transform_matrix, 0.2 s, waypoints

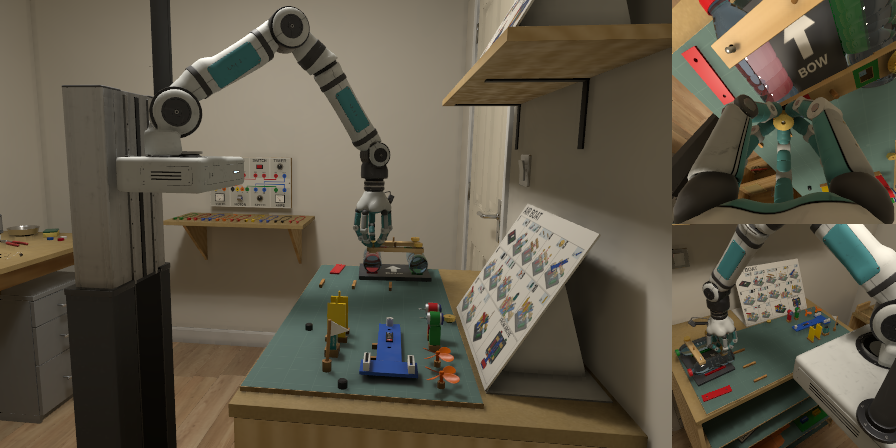R 539 249 979, 0 0 -100, 14 -99 0, 19, tips 0 -18 146, 16 -5 146, 11 14 146, -10 14 146, -17 -5 146. Base. Camera 601 -1149 1245, -12 98 -15, 99 12 1
matrix: 0.991 0.137 0.000 0.539 0.137 -0.991 -0.004 0.249 -0.001 0.004 -1.000 0.979; gripper: 0.019; thumb: 0.000 -0.018 0.146; index: 0.016 -0.005 0.146; middle: 0.011 0.014 0.146; ring: -0.010 0.014 0.146; little: -0.017 -0.005 0.146
base: 0.000 0.000 0.000

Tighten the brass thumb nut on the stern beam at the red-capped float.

matrix: 0.949 -0.314 -0.002 0.538 -0.314 -0.949 -0.005 0.248 -0.001 0.005 -1.000 0.980; gripper: 0.004; thumb: 0.000 -0.007 0.139; index: 0.000 0.001 0.136; middle: -0.001 0.000 0.136; ring: 0.000 -0.001 0.136; little: -0.001 -0.002 0.137
